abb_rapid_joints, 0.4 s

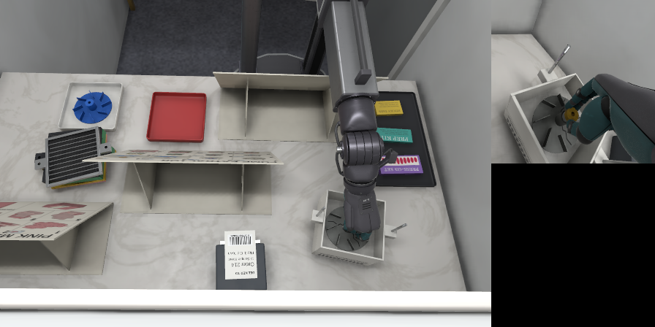R joints 1 85 220 11 -49 -18, 853 30 106, 1 -1 -100, 97 22 0, 16, tips 7 32 120, 24 60 122, 7 66 123, -8 29 64, -17 31 57. Torso joints 704. Base. Camera 1032 -268 902, -40 4 -92, 3 100 3
MoveAbsJ [0.9,85.3,219.6,10.6,-49.2,-18.2], vmax, fine, tool0;
g_MoveTo 15.9;
Set_thumb [7.1,31.7,120.0];
Set_index [23.6,59.6,122.0];
Set_middle [7.2,65.6,123.2];
Set_ring [-7.8,29.0,64.1];
Set_little [-16.9,30.8,56.5];
Set_torso [703.6];
Set_base [0.0,0.0,0.0];

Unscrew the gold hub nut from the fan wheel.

MoveAbsJ [1.1,85.3,221.0,10.6,-49.5,-18.3], vmax, fine, tool0;
g_MoveTo 18.8;
Set_thumb [12.9,30.9,120.7];
Set_index [23.0,62.3,122.6];
Set_middle [6.5,65.3,122.7];
Set_ring [-8.7,28.9,64.2];
Set_little [-17.4,30.8,56.0];
Set_base [0.0,-0.2,-0.1];
